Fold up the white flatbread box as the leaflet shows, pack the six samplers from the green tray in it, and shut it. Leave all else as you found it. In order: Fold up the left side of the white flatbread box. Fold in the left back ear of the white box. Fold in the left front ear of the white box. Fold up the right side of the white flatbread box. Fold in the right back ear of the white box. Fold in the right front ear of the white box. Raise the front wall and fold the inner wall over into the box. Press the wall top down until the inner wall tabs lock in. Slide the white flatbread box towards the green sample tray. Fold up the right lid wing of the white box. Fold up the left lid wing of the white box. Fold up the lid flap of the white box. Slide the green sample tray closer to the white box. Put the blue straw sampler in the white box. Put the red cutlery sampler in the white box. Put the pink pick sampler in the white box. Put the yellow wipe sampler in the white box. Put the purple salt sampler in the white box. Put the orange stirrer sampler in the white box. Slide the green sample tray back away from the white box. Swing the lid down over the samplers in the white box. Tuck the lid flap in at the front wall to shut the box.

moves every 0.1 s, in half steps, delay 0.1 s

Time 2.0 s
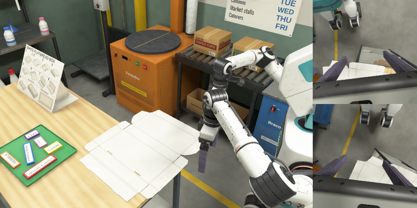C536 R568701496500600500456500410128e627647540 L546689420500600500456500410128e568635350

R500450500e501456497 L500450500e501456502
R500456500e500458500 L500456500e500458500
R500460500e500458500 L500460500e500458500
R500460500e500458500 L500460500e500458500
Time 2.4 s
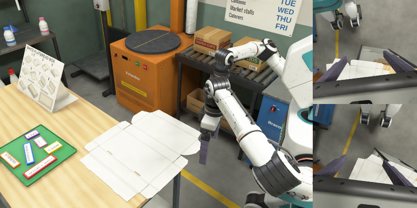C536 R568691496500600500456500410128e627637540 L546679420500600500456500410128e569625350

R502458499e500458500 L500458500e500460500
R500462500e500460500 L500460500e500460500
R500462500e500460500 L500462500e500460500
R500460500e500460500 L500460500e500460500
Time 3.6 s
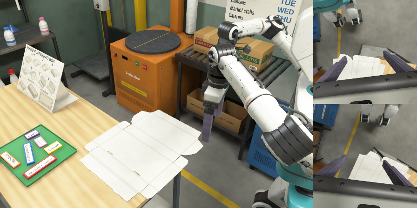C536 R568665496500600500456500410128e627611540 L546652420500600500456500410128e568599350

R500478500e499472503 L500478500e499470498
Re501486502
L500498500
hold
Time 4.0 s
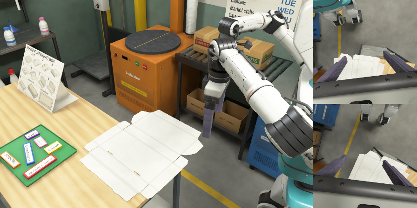C536 R568662496500600500456500410128e627607540 L546650420500600500456500410128e568595350

hold
hold
hold
B501500496
B503500488
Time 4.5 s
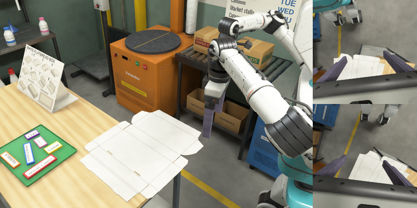C536 R568662496500600500456500410128e628607540 L546650420500600500456500410128e568595350

B505500478
R499500503 B507500468
L499500503 B509500458
R501500502 B512499450
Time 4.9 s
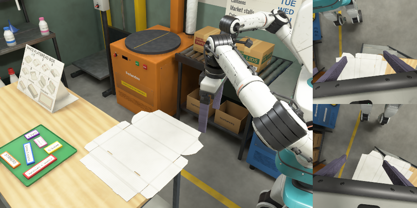C536 R571662504500600500449500414128e636607544 L543650430500600500449500414128e558595360

B514499442
B515499436
R501500502 B515499431
B516499426
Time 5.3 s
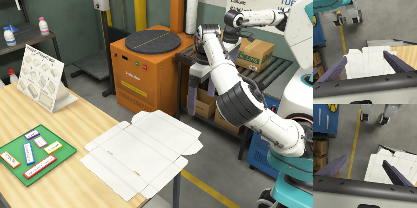C536 R581662521500600500434500425128e653607549 L540650454500600500434500425128e541595384

L501498501 B517499423
B518499421
B518499421
B518499422
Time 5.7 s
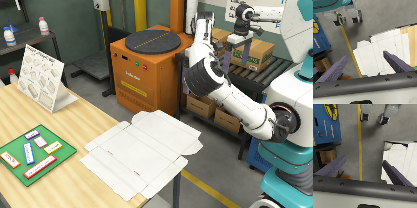C536 R599662540500600500418500442128e675607551 L543649485500600500418500442128e527595417

B517498425
B516498428
B515499433
B514500439
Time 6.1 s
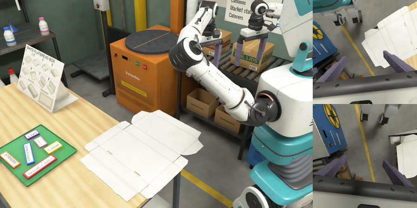C536 R619662555500600500407500462128e695607547 L552649513500600500407500462128e522594449

B512500446
B511499453
L501500498 B509499462
B506500472
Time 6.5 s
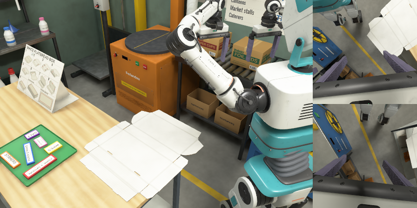C536 R635662561500600500403500477128e708607543 L562649531500600500403500477128e522595471

B504500482
R496498497 L496500497 B502500492
B503500500
B508500506
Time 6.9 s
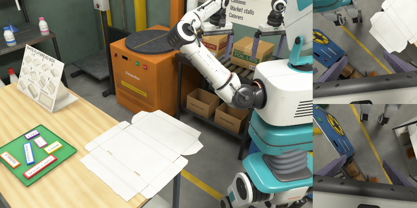C536 R640662563500600500402500482128e710607542 L566650536500600500402500482128e522595476

L498500500 B515500512
B523501517
B530501521
R498502502 B536501525
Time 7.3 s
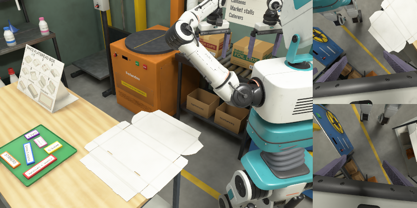C536 R634662570500600500402500478128e704607554 L561649540500600500402500478128e519595479

R498502501 B541501529
B547501534
B552502538
B556502541
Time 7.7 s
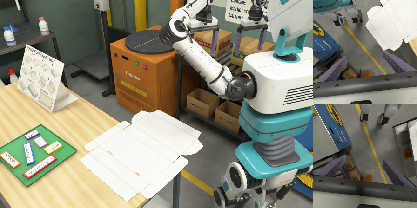C536 R618662588500600500405500469128e688607580 L548649551500600500405500469128e512595487

R497500501 B560502543
L498500499 B564503546
B567503548
B569503550
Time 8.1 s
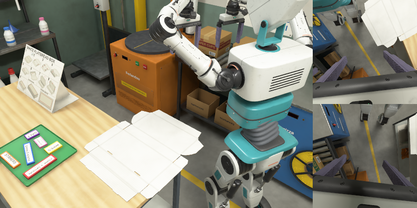C536 R593662610500600500410500456128e663607613 L529649564500600500410500456128e501595496

B570503551
B571504552
B571504552
B571503551
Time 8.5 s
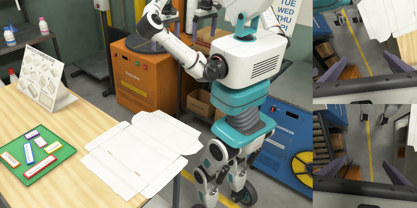C536 R560662631500600500418500442128e629607645 L505649576500600500418500442128e488595504

B569503550
B567503549
B565503547
B562503545
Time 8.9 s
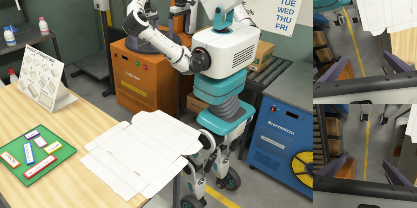C536 R530662645500600500427500432128e601607665 L482649583500600500427500432128e478595508

B558502542
B553502539
B548502535
B543501531
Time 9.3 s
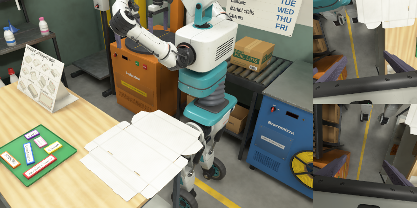C536 R496662655500600500437500422128e560607687 L458650587500600500437500422128e463595513

L502500499 B538500527
B532500523
B525501518
R503498501 L502498499 B518501513
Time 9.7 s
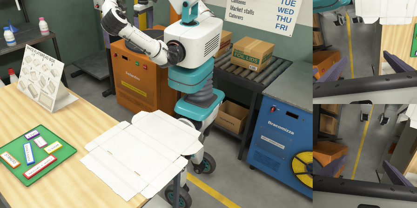C536 R477662659500600500444500417128e541607695 L444650587500600500444500417128e456595514

B511500508
hold
hold
hold
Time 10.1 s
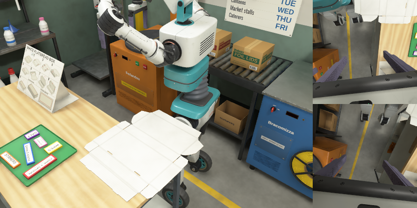C536 R472662660500600500445500416128e537607696 L441649587500600500445500416128e455595514

hold
L498502501
hold
hold
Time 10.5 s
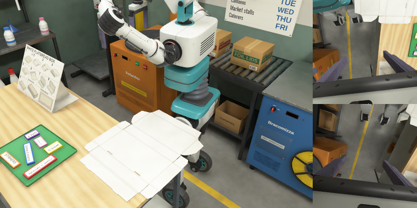C536 R473662660500600500445500416128e537607696 L441649587500600500445500416128e455595514

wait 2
B500500502
B500500505
B500500507
B500500509
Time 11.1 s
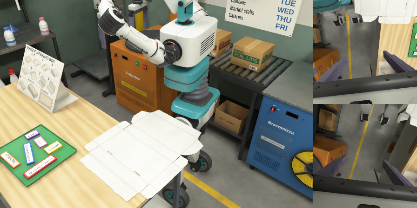C536 R472662659500600500446500416128e536607696 L441649586500600500446500416128e455595513

B500500510
B500500512
B500500514
B500500515
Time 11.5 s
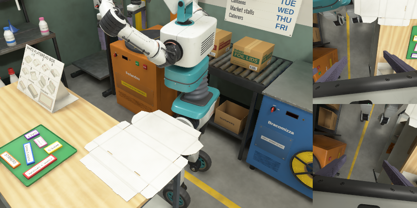C536 R469662656500600500449500414128e531607696 L441649583500600500449500414128e458595510

B501500516
B501500517
B500500517
B500500516
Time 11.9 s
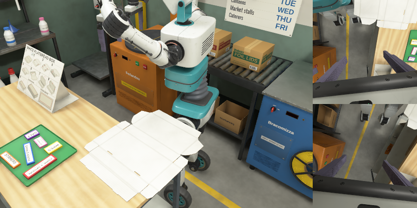C536 R465662652500600500453500411128e526607694 L441650577500600500453500411128e462595505

B500500516
B500500516
B500500515
B501500513
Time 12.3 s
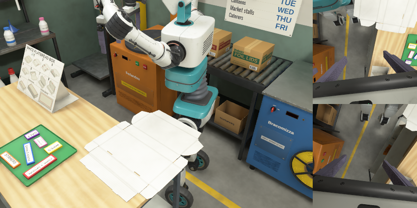C536 R462662648500600500458500409128e520607693 L441650572500600500458500409128e466595501

B501500512
B500500510
B500500508
B500500506
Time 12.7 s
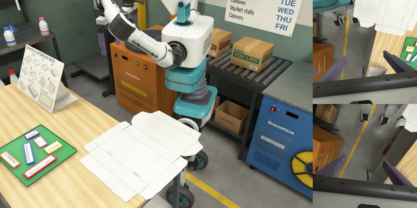C536 R460662645500600500461500408128e517607692 L442650568500600500461500408128e468595499

B500500504
hold
hold
B500500502
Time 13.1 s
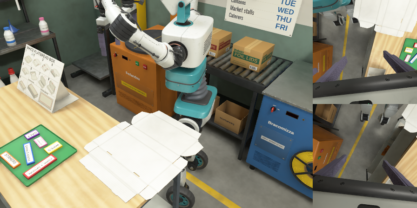C536 R459662644500600500462500408128e516607692 L442650567500600500462500408128e469595498

B500500505
B500500507
B500500508
B500500509
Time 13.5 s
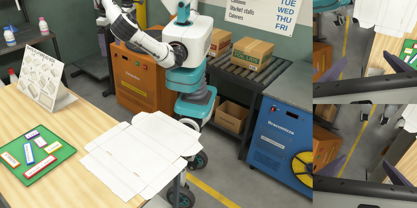C536 R459662643500600500463500407128e514607692 L442650566500600500463500407128e470595497

B500500510
B500500512
B501500514
B501500515
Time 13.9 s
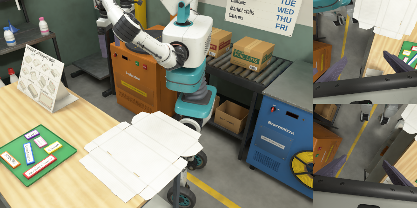C536 R456662639500600500467500406128e510607690 L443649562500600500467500406128e473595494

B500500515
B500500516
B500500517
B500500517
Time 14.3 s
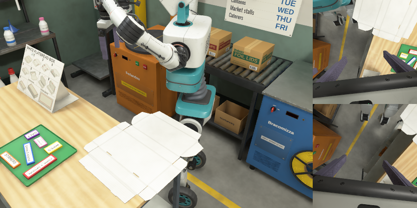C536 R454662635500600500471500404128e504607688 L444649556500600500471500404128e478595490

B500500517
B501500517
B501500517
B500500517
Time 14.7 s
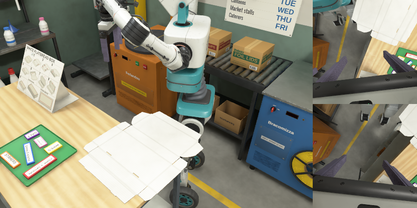C536 R451662630500600500476500403128e499607685 L445649551500600500476500403128e483595486

B500500516
B500500515
B500500514
B500500513
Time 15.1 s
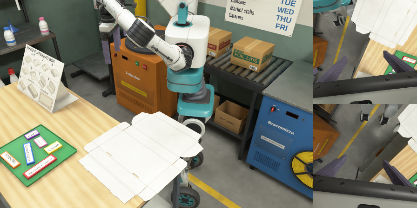C536 R449662625500600500481500402128e494607683 L447649546500600500481500402128e487595483

B501500512
B501500511
B500500509
B500500507
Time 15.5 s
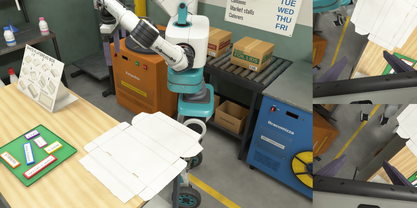C536 R447662621500600500485500401128e490607681 L448650542500600500485500401128e490595481

B500500506
B500500505
hold
B500500502
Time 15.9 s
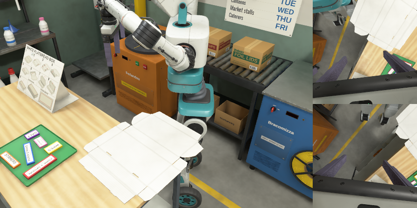C536 R446662619500600500486500401128e489607680 L449650540500600500486500401128e492595480

B500500507
B500500516
B501500526
R500500498 B501500536
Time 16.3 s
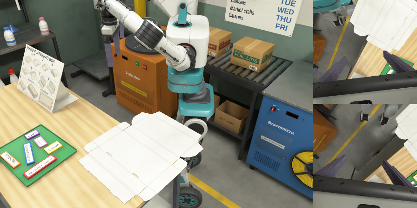C536 R445662616500600500489500401128e485607677 L450649537500600500489500401128e496595478

L500500498 B501500545
R500500498 B501500553
L502500498 B501500560
R500500498 B501500566
